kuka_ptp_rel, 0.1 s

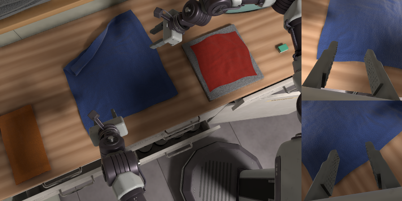R joints 62 85 -63 104 -52 -10 -81, 537 -486 163, 61 7 -79, 11 -99 0, 50. L joints 95 -1 -109 64 -32 6 -78, 664 -177 163, 33 -58 -74, -87 -49 0, 51. Torso joints 821. Camera 479 5 1097, 3 -26 -96, -99 -13 0

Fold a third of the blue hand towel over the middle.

R: PTP_REL {A1 1.79, A2 -0.04, A3 -0.58, A4 0.05, A5 -1.21, A6 0.24, A7 0.40}
L: PTP_REL {A1 0.72, A2 0.09, A3 0.11, A4 0.29, A5 -0.34, A6 0.32, A7 0.45}
SET_torso({t1 -12.2})
